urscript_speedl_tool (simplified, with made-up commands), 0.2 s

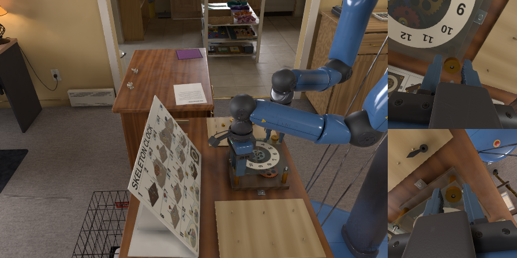R 276 660 869, 0 100 0, 91 0 -42, 35. L 124 660 710, 0 100 0, 20 0 -98, 35. Base. Camera 752, -1 58 81, 100 2 0

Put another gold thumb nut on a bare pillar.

right: speedl(in_tool([0.002, 0.003, -0.008, 0.00, 0.00, 0.00]), a=5)
right: rq_move(160)
left: speedl(in_tool([-0.001, 0.000, -0.003, 0.00, 0.00, 0.00]), a=5)
left: rq_move(160)
set_base([0.000, 0.000, 0.00])
